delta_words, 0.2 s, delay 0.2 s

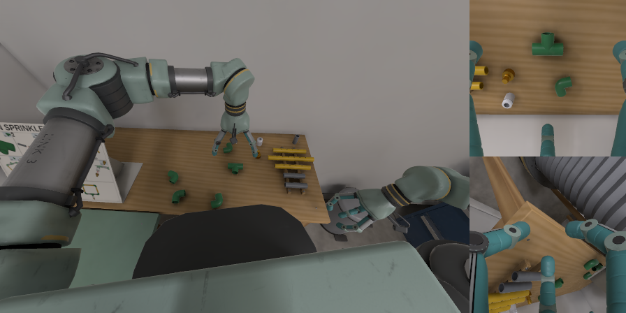R 347 541 159, -52 85 -7, -82 -52 -22, 46, tips 0 -31 146, 27 15 146, -27 16 147. L 1 431 382, 0 100 0, -89 0 -45, 142, tips 0 82 147, 71 -41 147, -71 -41 147. Base. Head -7 53. Camera 598, 0 80 60, 100 0 0

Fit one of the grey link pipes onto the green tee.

R left 65 up 55 away 68 tipaway 13 ccw 43 tipright 7 open 1t500499500i500500500m500500500 L right 0 B500500500 E500500
